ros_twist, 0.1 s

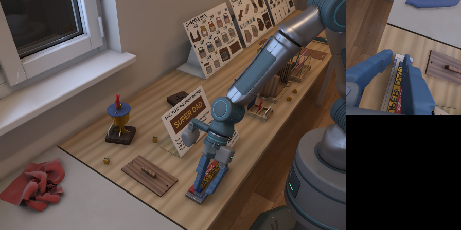R 506 243 57, 25 46 -85, 90 -45 2, 27. Base. Camera 471 855 785, 15 -79 -60, -98 -18 -1

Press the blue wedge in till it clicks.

twist: {linear: {x: -0.003, y: 0.006, z: -0.022}, angular: {x: 0.00, y: 0.00, z: 0.00}}
gripper: {position: 0.027}
cmd_vel: {linear: {x: 0.000, y: 0.000}, angular: {z: 0.00}}
